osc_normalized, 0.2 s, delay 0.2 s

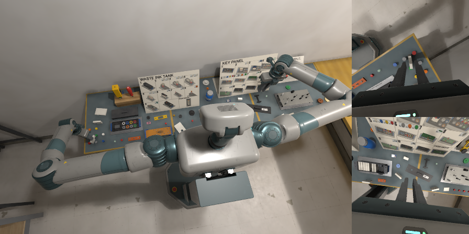R 415 -460 261, 0 0 -100, 0 -100 0, 16. L 332 723 80, 0 0 -100, 40 91 0, 28. Base. Camera -93 177 1265, 38 -5 -92, -16 -99 -1

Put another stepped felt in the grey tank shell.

[0.000, 0.000, 0.000, 0.000, 0.000, 0.000, 0.75, -0.002, -0.001, -0.050, 0.000, 0.000, 0.000, 0.56, 0.000, 0.000, 0.000]
